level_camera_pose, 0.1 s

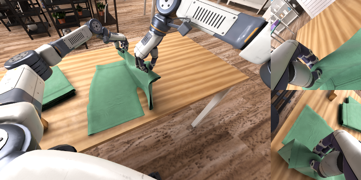R 55 314 379, 22 97 8, -92 23 -31, 2, tips 15 41 123, 21 57 125, 4 58 124, -12 54 122, -28 55 109. L -71 415 666, 21 97 13, -83 25 -50, 1, tips 16 -42 122, 20 -57 125, 4 -57 124, -13 -54 122, -28 -56 109. Base. Head 22 50. Camera 542, 0 77 64, 100 0 0
R514579345522597508408523469002t500500500i500500500m500500500r500500500l500500500 L482604417521597513417525450001t500500500i500500500m500500500r500500500l500500500 B500500500 E500500

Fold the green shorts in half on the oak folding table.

R516579345522597508408523469000t501507497i500494498m500498499 L484604417521597513417525451000t500494498i500504499m500502499l500499500 B495505500
